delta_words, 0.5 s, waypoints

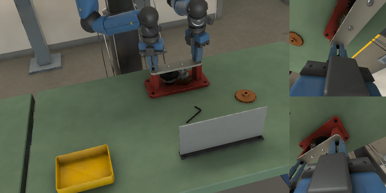R -30 690 1052, 0 100 0, -99 0 17, 12. L 157 690 1094, 1 100 0, -57 0 82, 12. Base. Camera 807, -6 63 78, 100 10 0

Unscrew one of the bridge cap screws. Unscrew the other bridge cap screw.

R up 1 ccw 59 close 5 L left 1 down 1 near 1 ccw 59 close 5 B500499500
